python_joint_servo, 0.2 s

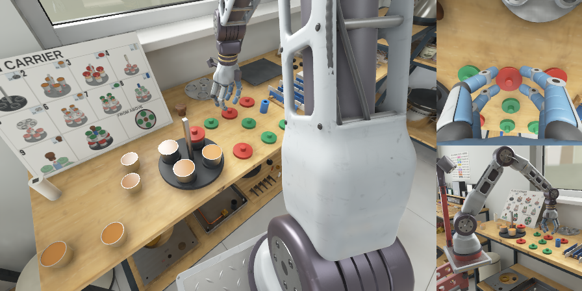R joints 11 29 103 0 48 55, 837 -102 48, 0 0 -100, 41 -91 0, 35, tips 19 -26 147, 18 26 147, -18 26 146, -18 -26 146. Torso joints 352. Base. Camera 304 159 462, 62 -26 -74, -39 -92 0
arm.servo_j([0.188, 0.508, 1.805, -0.002, 0.832, 0.960])
arm.gripper.move(0.035)
arm.move_thumb(0.019, -0.026, 0.147)
arm.move_index(0.018, 0.026, 0.147)
arm.move_middle(-0.018, 0.026, 0.146)
arm.move_ring(-0.018, -0.026, 0.146)
torso.move(0.352)
base.move(0.000, 0.000, 0.000)

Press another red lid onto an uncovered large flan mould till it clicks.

arm.servo_j([0.188, 0.507, 1.807, -0.003, 0.829, 0.962])
arm.gripper.move(0.036)
arm.move_thumb(0.019, -0.026, 0.146)
arm.move_middle(-0.018, 0.026, 0.147)
